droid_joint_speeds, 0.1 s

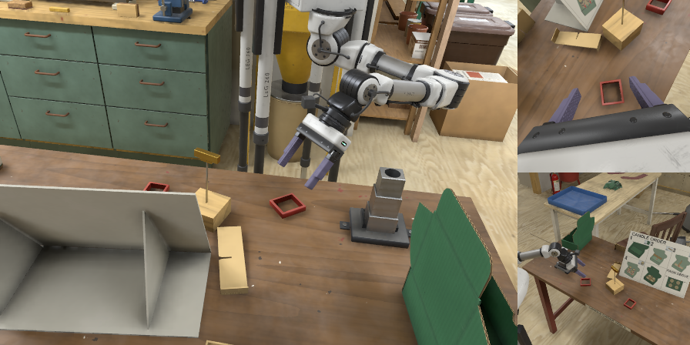R joints -44 83 80 121 93 62 -4, 683 -246 105, 19 -62 -76, -95 -30 1, 89. Torso joints 607. Base. Camera 1378 -547 609, -79 24 -56, 26 96 5

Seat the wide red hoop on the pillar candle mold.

[0.04, -0.10, 0.30, -0.01, 0.28, -0.11, 0.05, 0.20, 0.001, 0.000, 0.000, 0.00]
